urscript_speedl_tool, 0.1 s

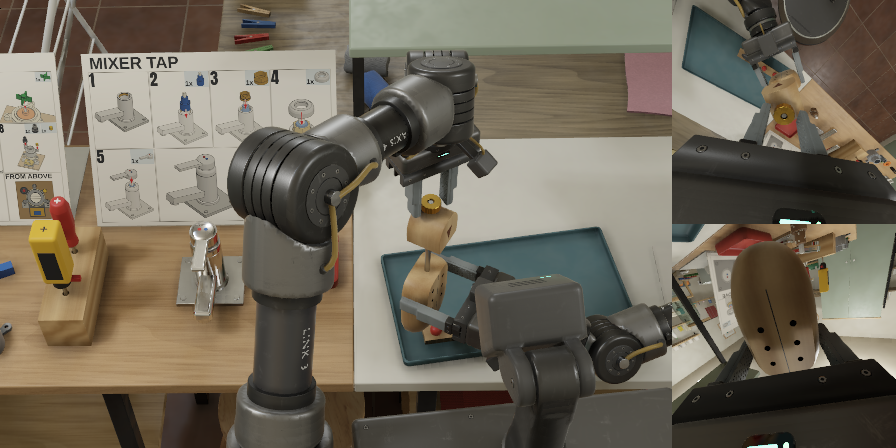R 93 1233 951, -87 1 49, -49 0 -87, 84. L 96 1055 950, 0 100 -1, -89 0 -45, 38. Base. Camera 1409, -2 76 65, 100 3 0

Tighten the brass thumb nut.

speedl(in_tool([0.000, 0.000, 0.000, 0.00, 0.00, 0.00]), a=5) # right
rq_move(83) # right
speedl(in_tool([0.006, -0.004, 0.005, 0.01, 0.00, -1.92]), a=5) # left
rq_move(168) # left
set_base([0.000, 0.000, 0.00])
